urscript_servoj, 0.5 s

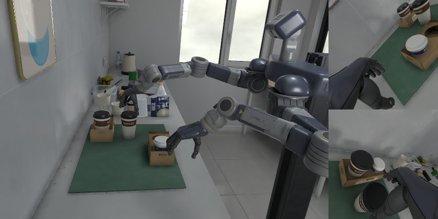R joints 1 99 -101 44 63 -80 80, 704 -73 162, 7 -5 -100, 84 -54 9, 96, tips 15 -9 124, 21 103 125, 4 103 125, -13 104 122, -27 99 105. L joints 87 88 -86 129 61 -60 46, 426 270 138, 14 -1 -99, -99 7 -14, 68, tips 15 -6 124, 21 -89 126, 4 -88 125, -12 -89 122, -27 -90 109. Torso joints 546. Base. Camera 437 1084 584, 8 -94 -33, -99 -10 6
servoj([0.0123, 1.7335, -1.7587, 0.7722, 1.1003, -1.3888, 1.3904]) # right
rq_move(0) # right
set_thumb([0.015, -0.009, 0.124]) # right
set_index([0.021, 0.103, 0.125]) # right
set_middle([0.004, 0.103, 0.125]) # right
set_ring([-0.013, 0.104, 0.122]) # right
set_little([-0.027, 0.099, 0.105]) # right
servoj([1.5152, 1.5416, -1.4945, 2.2584, 1.0638, -1.0501, 0.7944]) # left
rq_move(75) # left
set_thumb([0.015, -0.006, 0.124]) # left
set_index([0.021, -0.089, 0.126]) # left
set_middle([0.004, -0.088, 0.125]) # left
set_ring([-0.012, -0.089, 0.122]) # left
set_little([-0.027, -0.090, 0.109]) # left
set_torso([0.546])
set_base([0.000, 0.000, 0.0000])

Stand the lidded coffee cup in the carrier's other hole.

servoj([0.0113, 1.7228, -1.7610, 0.7712, 1.0927, -1.3804, 1.3952]) # right
set_ring([-0.013, 0.103, 0.121]) # right
set_little([-0.028, 0.102, 0.103]) # right
servoj([1.5144, 1.5416, -1.4946, 2.2578, 1.0639, -1.0502, 0.7945]) # left
rq_move(74) # left
set_thumb([0.015, -0.005, 0.124]) # left
set_index([0.021, -0.088, 0.125]) # left
set_little([-0.028, -0.091, 0.109]) # left
set_base([0.000, 0.000, 0.0002])
